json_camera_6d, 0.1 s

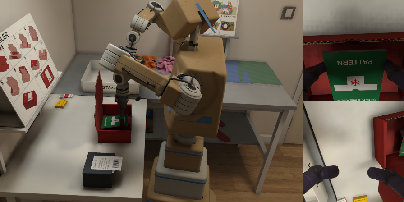R -144 -110 1560, -23 90 38, -15 35 -92, 39, tips 0 -28 130, 0 27 131. L -143 90 1433, -5 86 51, 5 51 -86, 84, tips 0 53 146, 0 -48 147. Base. Camera 1680, 6 -85 -52
{"right": {"position": [-0.144, -0.110, 1.560], "rotation": [0.962, 0.267, -0.058, -0.153, 0.348, -0.925], "gripper": 0.039, "thumb": [0.000, -0.028, 0.130], "index": [0.000, 0.027, 0.131]}, "left": {"position": [-0.143, 0.090, 1.433], "rotation": [0.997, 0.018, 0.074, 0.054, 0.513, -0.857], "gripper": 0.084, "thumb": [0.000, 0.053, 0.146], "index": [0.000, -0.048, 0.147]}, "base": [0.000, 0.000, 0.000]}

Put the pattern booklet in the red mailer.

{"right": {"position": [-0.144, -0.111, 1.560], "rotation": [0.962, 0.267, -0.058, -0.153, 0.349, -0.925], "gripper": 0.040, "thumb": [0.000, -0.028, 0.130], "index": [0.000, 0.027, 0.131]}, "left": {"position": [-0.144, 0.111, 1.446], "rotation": [0.997, 0.020, 0.076, 0.054, 0.518, -0.854], "gripper": 0.069, "thumb": [0.000, 0.035, 0.145], "index": [0.000, -0.022, 0.144]}, "base": [0.000, 0.000, 0.000]}
